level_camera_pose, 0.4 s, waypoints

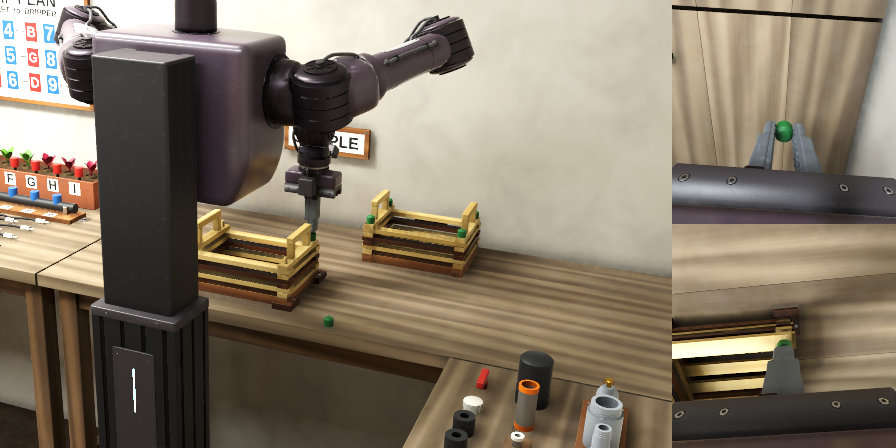R -28 611 1724, 0 100 0, 94 0 -35, 0. L -338 601 2060, 0 100 1, 38 -1 93, 18. Base. Camera 1535, 1 33 94, 100 -4 0
R493653681500600500594500465000 L416650765500600501538499593018 B500500500

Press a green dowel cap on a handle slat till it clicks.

R493657681500600500594500465000 L429646734500600500589500545000
